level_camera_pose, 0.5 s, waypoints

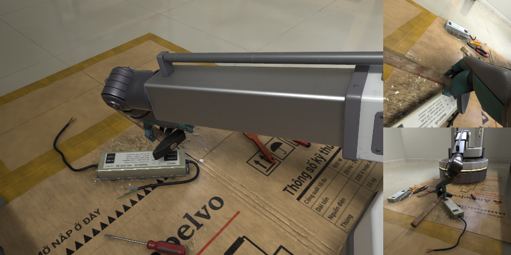R -98 566 578, -20 98 4, 80 15 58, 17, tips 10 38 123, 23 72 124, 2 69 126, -18 141 93, -39 121 81. Camera 655, 0 68 73, 100 0 0
R475642395480598504580515558017t500500500i500500500m500500500r500500500l500500500

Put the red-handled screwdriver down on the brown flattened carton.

R471641392479598499573517567002t506534483i498486498m502485496r500499500
